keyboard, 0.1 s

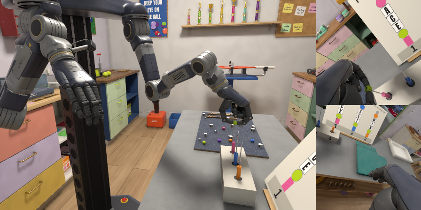R -189 163 500, 0 100 0, 75 0 -66, 96, tips 15 -12 123, 21 106 124, 4 106 125, -13 107 122, -28 104 102. L 257 261 644, 0 100 0, -97 0 25, 3, tips 18 -33 106, 18 -58 108, 6 -44 68, -10 -41 61, -22 -40 55. Base. Camera 412, 0 28 96, 100 2 0

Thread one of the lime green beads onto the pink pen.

L> d1 f7 s1 x2
